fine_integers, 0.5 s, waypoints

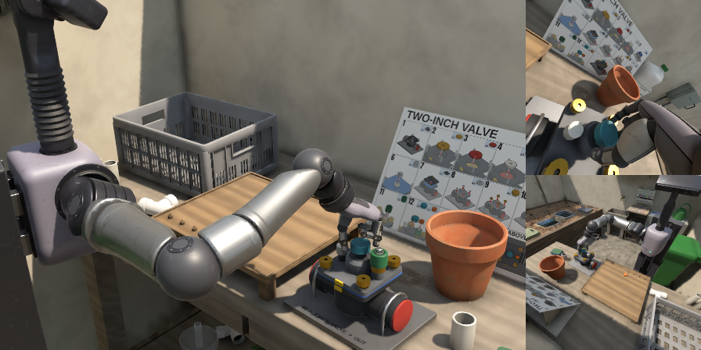R 481 -372 156, 1 0 -100, 95 -30 1, 31, tips 13 9 104, 13 69 105, 6 37 56, -9 35 49. Base. Camera -179 -1133 768, 47 78 -42, 85 -53 -4
48149,-37248,15584,25331,18517,154,3119,1283,904,10440,1258,6911,10530,556,3655,5587,-907,3502,4936,0,0,0

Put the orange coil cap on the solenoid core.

48130,-37219,16519,25330,18516,154,3151,1288,919,10440,1260,7067,10526,556,3691,6233,-835,3346,5554,-4,-1,0
